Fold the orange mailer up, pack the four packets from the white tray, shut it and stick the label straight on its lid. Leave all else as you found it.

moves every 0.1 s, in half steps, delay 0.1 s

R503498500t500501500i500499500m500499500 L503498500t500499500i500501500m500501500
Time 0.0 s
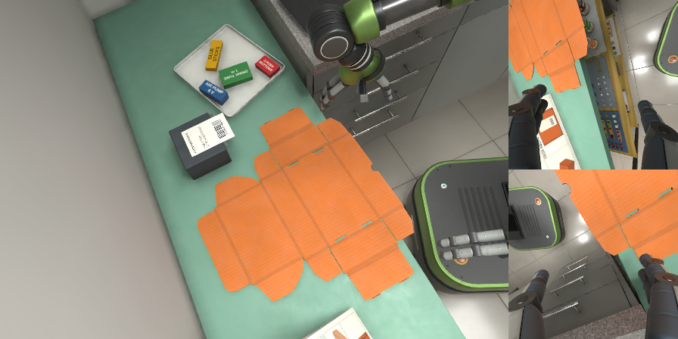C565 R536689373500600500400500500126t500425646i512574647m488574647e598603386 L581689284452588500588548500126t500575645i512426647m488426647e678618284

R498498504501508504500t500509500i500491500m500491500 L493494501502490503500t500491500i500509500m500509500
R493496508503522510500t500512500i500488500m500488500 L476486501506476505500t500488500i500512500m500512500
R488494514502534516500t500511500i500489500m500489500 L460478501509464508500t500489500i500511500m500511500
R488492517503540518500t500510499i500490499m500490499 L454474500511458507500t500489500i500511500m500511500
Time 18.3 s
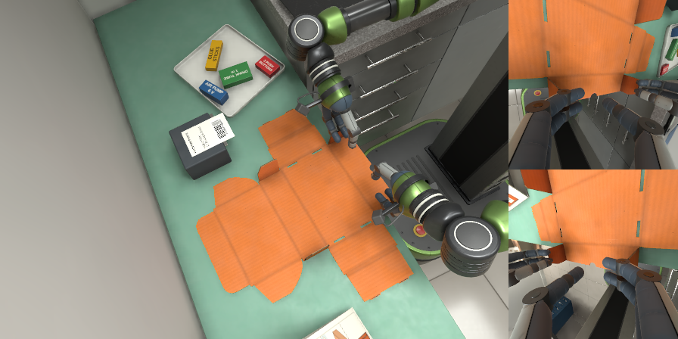C565 R527690351524584452462554576027t500478645i512522647m488522647e588645420 L543690318476585548462447576027t500522645i512479647m488478647e638644322

R401516579509500505500 L503516374491502495500
R393522588512500506500 L505522362489502493500
R393524590512500506500 L505524360488500494500
R394524589512500506500 L506526361488500494500
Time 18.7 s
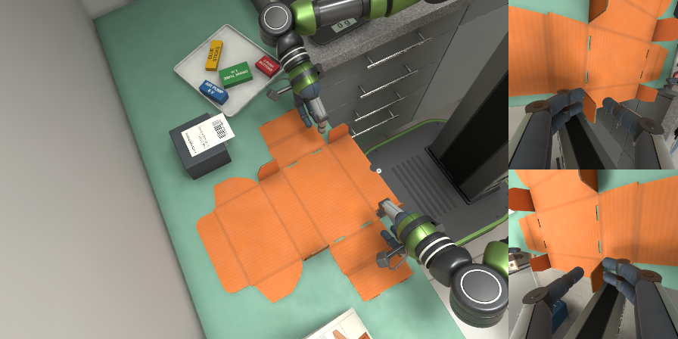C565 R510693363522587457461549578027t500478645i512522647m488521647e578644418 L543693297478587544461451578027t500522645i512479647m488478647e629644316

R402528583512500506500 L507528371488500494500
R420538567 L505538395
R441550551 L503550422493500498500
R463562531 L502562450
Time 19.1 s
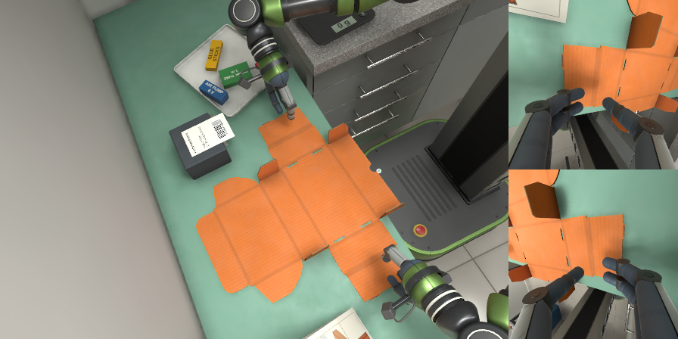C565 R494699376520590461460543581027t500478645i512522647m488521647e563642418 L544699277481590539460456581027t500522645i512479647m488478647e620643306

R479564519 L501564472
R491548507 L501548489
hold
L502508499
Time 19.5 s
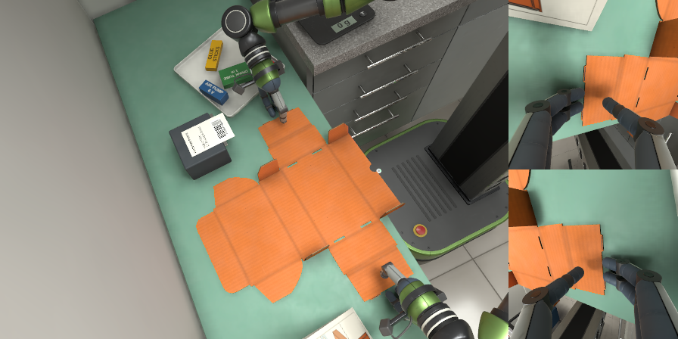C565 R490708379520590462460543581027t500478645i512522647m488521647e555639418 L544708272481590538460457581026t500522645i512479647m488478647e616641300

hold
Li500499500
hold
R504500495i500501500 L499500506i500498500
R506500485 L494498512
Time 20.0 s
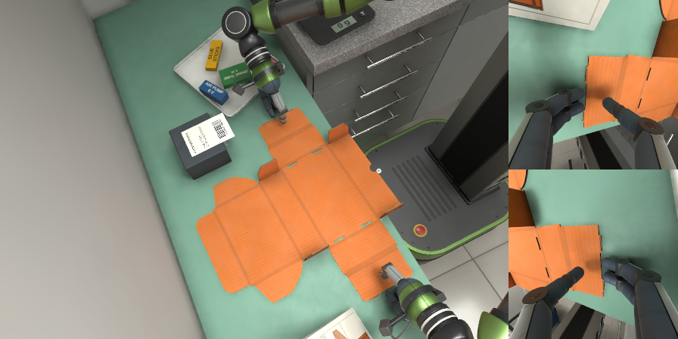C565 R490708379519590462460543581026t500478645i512521647m488521646e555639418 L544709272481591538460458581025t500522645i512480646m488480646e616641299

R508496481 L492496516i500498500m500498500
R506490485 L494490512
R507482492 L496484508m500498500
R506478495500500500500 L499478506
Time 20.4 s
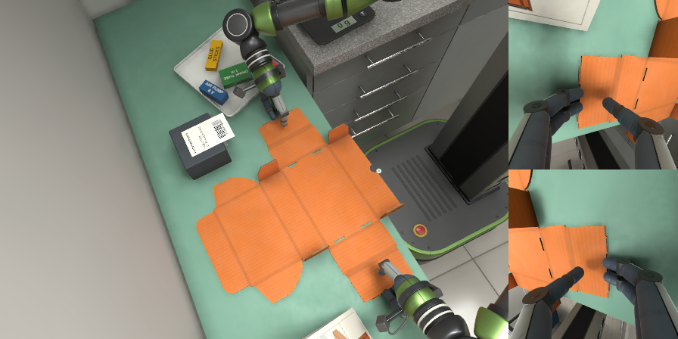C565 R491708377519591462460542581027t500478645i512522647m488522647e556640418 L543708273481591537460458581028t500522645i512477647m488477647e616641300

R506470495 L499472508m500501500
R507464489 L497464512i500503500m500502500
R511460484i500497499m500497499 L493460520i500504500m500503500
R514458476i500496499m500496499 L490456526m500505499
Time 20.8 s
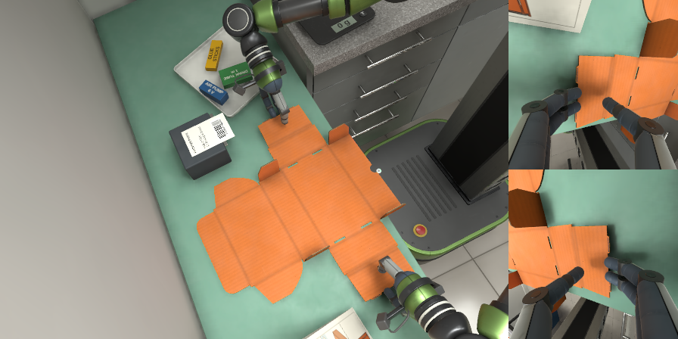C565 R491703376519591463460542581030t500478645i512525647m488525647e558640417 L542703274481591537459458581031t500522645i512475647m488474647e617642302

R518458468i500494499m500494499 L484458535i500507499
R524462459i500493499m500492499 L480462543i500509498m500508498
R526470452i500492499 L478470553i500510498m500509498
R530480444i500491498m500491498 L474480558i500510498m500510498
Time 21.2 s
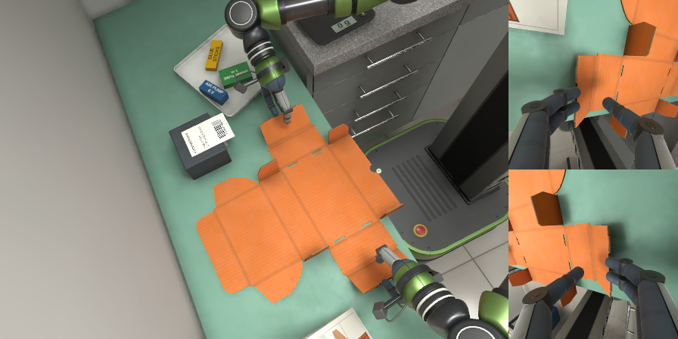C565 R494695371518591463459541582030t500478645i512525647m488525647e561641417 L540695279481591536459459582031t500522645i512475647m488474647e618642305

R532496443m500492499 L474496561i500509499m500508499
R530510444 L474510558m500504500
R524524459i500500501m500500501 L482526542i500500501m500500501
R513540480i500503502m500503502 L493540520i500497501m500496502
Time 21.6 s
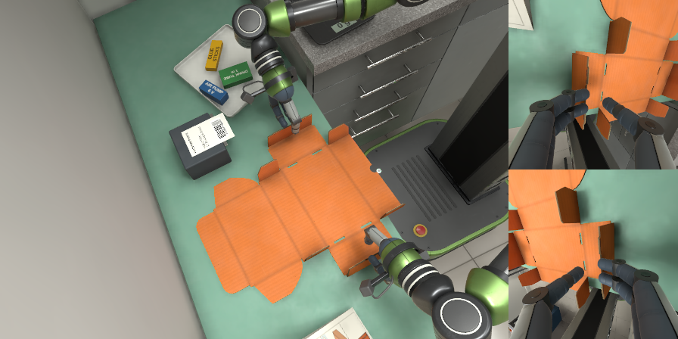C565 R498694362519591463459542581019t500478645i512514644m488513644e564642415 L535694288481591537460458581018t500522645i512487645m488487644e619643308

R502554503i500506503m500507502 L504552499i500493502m500493502
R493564518i500511504m500511504 L509562485i500488504m500488504
R492564519i500513504m500514504 L509562483i500488503m500488503
R493548513i500507501m500506501 L506548488i500492502m500495501
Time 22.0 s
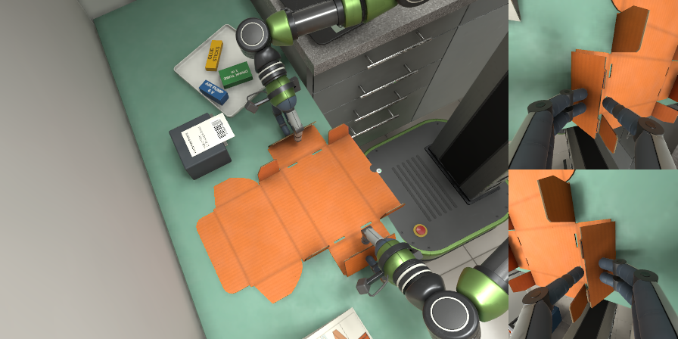C565 R498703362519591462460542581024t500478645i512518646m488518646e564642415 L536703288481591538460458581024t500522645i512481646m488481646e618643308

R501534507m500503500 L506536495
hold
R504504499 L502504503
R505494496i500499500m500498500 L499492506i500501500m500502500
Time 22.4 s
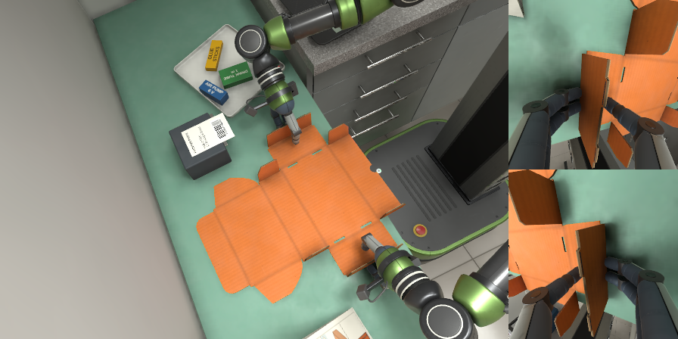C565 R498708364519591462460542581030t500478645i512525647m488524647e562641415 L536708286481591538460458581029t500522645i512476647m488476647e617642306

R505486496i500497500m500497500 L498486507m500503500
R505480496m500496500 L498480507i500503499
R506474495i500495499m500494499 L499474508i500504499m500506499
R507470492i500494499 L500470510i500505499
